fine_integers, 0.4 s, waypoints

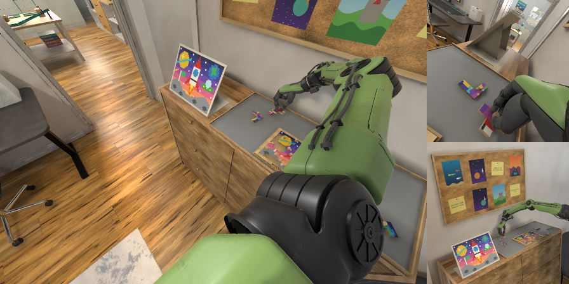R 363 -688 72, -1 9 -100, 99 14 0, 5, tips 15 37 124, 24 57 125, 7 58 125, -10 40 63. Base. Head -40 52. Camera 107 -49 567, 47 -39 -79, -64 -77 0
36269,-68810,7215,-20188,-23189,-872,501,1479,3734,12380,2362,5709,12546,653,5760,12476,-984,4014,6344,0,0,0,-6960,9079

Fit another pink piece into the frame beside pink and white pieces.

42662,-61967,15425,-15211,-26842,-1263,150,1499,3992,12301,2315,5535,12486,653,5678,12440,-987,4015,6333,-2,0,2,-6960,9079
